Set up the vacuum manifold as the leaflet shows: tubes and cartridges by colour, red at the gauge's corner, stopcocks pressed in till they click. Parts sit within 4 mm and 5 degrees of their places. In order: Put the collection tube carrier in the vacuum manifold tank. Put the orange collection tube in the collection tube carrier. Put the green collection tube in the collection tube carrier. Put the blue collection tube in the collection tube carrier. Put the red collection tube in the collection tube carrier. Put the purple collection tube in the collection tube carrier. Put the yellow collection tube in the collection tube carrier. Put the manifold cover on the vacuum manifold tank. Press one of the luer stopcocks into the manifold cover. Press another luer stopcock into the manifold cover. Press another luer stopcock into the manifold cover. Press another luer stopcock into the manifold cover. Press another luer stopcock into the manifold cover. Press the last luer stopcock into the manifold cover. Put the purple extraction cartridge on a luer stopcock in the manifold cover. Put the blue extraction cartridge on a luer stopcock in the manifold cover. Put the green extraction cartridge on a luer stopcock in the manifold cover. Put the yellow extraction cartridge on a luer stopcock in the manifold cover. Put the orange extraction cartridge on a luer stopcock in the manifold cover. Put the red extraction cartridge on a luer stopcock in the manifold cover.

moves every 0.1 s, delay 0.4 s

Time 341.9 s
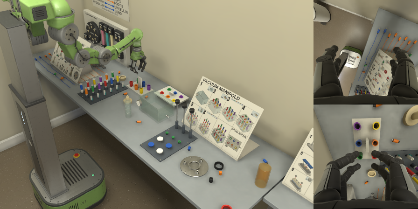C535 R470769730500600500423500436028t518478646i518522647m482522647r482478647e421711670 L256730805500600499553500585126t518574647i518426647m482426647r482574647e297692745

hold
hold
hold
hold
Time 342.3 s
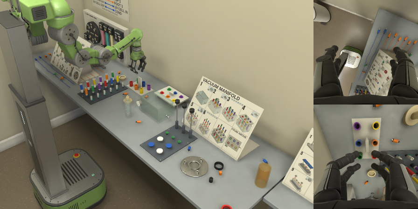C535 R469769730500600500423500436028t518478646i518522647m482522647r482478647e421711670 L256730805500600499553500585126t518574647i518426647m482426647r482574647e297692745

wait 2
R501506497
R501514495
R500522494
R500525494
R500521496
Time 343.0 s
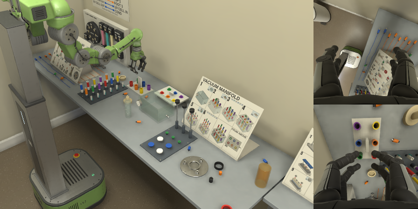C535 R469769730500600500423500436028t518478646i518522647m482522647r482478647e421711670 L256730805500600499553500585126t518574647i518426647m482426647r482574647e297692745

R500513498
R500505499
hold
hold
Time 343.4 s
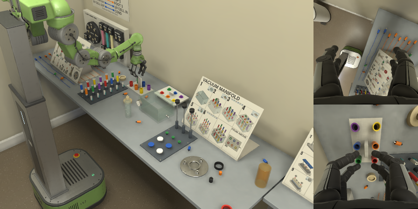C535 R470777728500600500423500436028t518478646i518522647m482522647r482478647e421714669 L256730805500600499553500585126t518574647i518426647m482426647r482574647e297692745

hold
hold
hold
Rt500505500i500495500m500495500r500505500
hold
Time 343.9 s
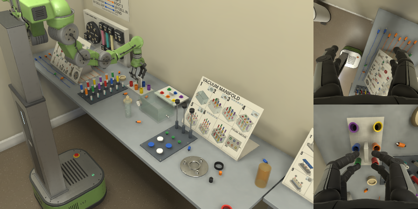C535 R470781728500600500423500436028t518478646i518522647m482522647r482478647e421715668 L256730805500600499553500585126t518574647i518426647m482426647r482574647e297692745

Ri500494500m500494500r500506500
Rt500505500i500494500m500494500r500506500
Ri500494500m500494500r500506500
Rt500504500i500494500m500494500r500506500
Rt500505500i500494500m500494500r500506500
Ri500499500m500494500r500506500
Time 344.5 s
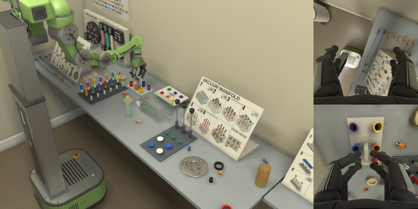C535 R470780728500600500423500436018t518483646i518517647m482517647r482483647e421715668 L256730805500600499553500585126t518574647i518426647m482426647r482574647e297692745

Rt500502500m500494499r500506499
Rt500505498i500491496m500493497r500507497
Rt500514493i500475488m500480489r500520489
Rt500523487i500463478m500469479r500531479
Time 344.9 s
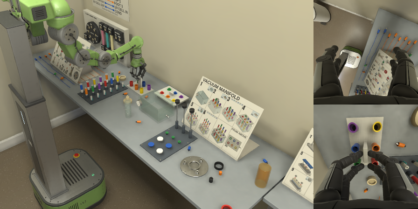C535 R470780728500600500423500436008t518488647i518511647m482510647r482490647e421715668 L256730805500600499553500585126t518574647i518426647m482426647r482574647e297692745

R500495499t500527484i500461474m500466475r500534475
R500487499m500466476r500534476
R501475497500500501500
R502463494
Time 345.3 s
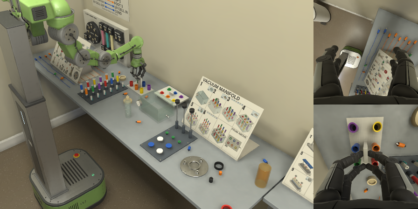C535 R470781728500600500423500436004t518489646i518510647m482505645r482495645e421715668 L256730805500600499553500585126t518574647i518426647m482426647r482574647e297692745

R506456487499500503500
R511456477498500504500
R517460467497500505500
R520468458496500507500
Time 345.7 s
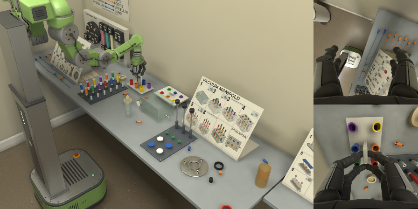C535 R470774728500600500423500436003t518490646i518509646m482505645r482495645e421713668 L256730805500600499553500585126t518574647i518426647m482426647r482574647e297692745

R523476454496500508500
R525482452496500507500
R525486450496500506500
R525488449496500506500
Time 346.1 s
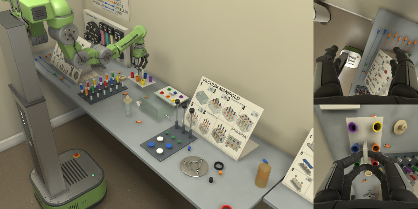C535 R474758720495600498424495436003t518490646i518509646m482505645r482495645e424707666 L256730805500600499553500585126t518574647i518426647m482426647r482574647e297692745

R524490449496500506500
R525491450496501506500
R526491450496501507500
R525492450495500508500
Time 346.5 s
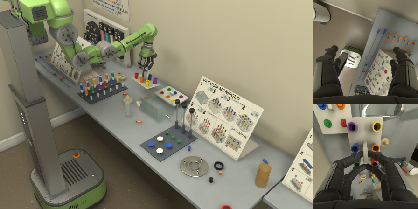C535 R486750698484598492425483436003t518490646i518509646m482505645r482495645e434696658 L256730805500600499553500585126t518574647i518426647m482426647r482574647e296692745

R523493452496500506500e526486488 Le500499500
R521496458497500503500e520496487 Le501498500
R515502469498500502500
R506507484
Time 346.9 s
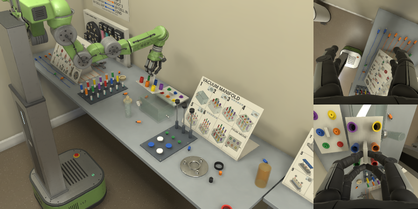C535 R495746680476596488426474438003t518490646i518509646m482505645r482495645e441689653 L256730805500600499553500585126t518574647i518426647m482426647r482574647e296692745

R500509495
R499505499500500499500
hold
hold
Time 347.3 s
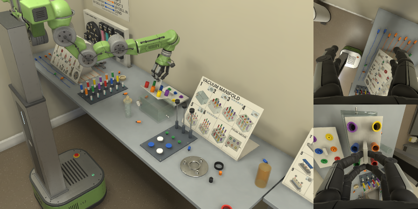C535 R504745663469594484428466440003t518490646i518509646m482505645r482495645e450685648 L256730805500600499553500585126t518574647i518426647m482426647r482574647e296691745

hold
hold
hold
hold
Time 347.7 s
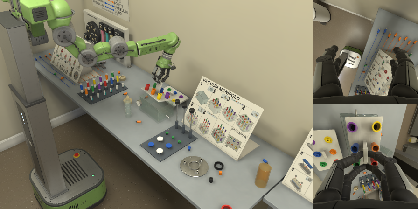C535 R504748662469594484428466440003t518490646i518509646m482505645r482495645e450687647 L256730805500600499553500585126t518574647i518426647m482426647r482574647e296691745

R499499499500500501500
R499499499499500502500
R499501499499500502500
R500504499499500502500
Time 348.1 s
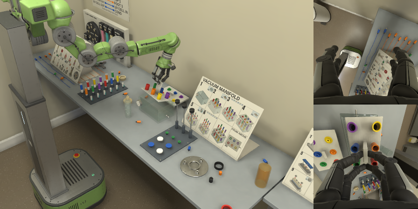C535 R504748661469594484428466440003t518490646i518509646m482505645r482495645e450687647 L256730805500600499553500585126t518574647i518426647m482426647r482574647e297691745

R501507498
R501509497
R501509496
R502508496
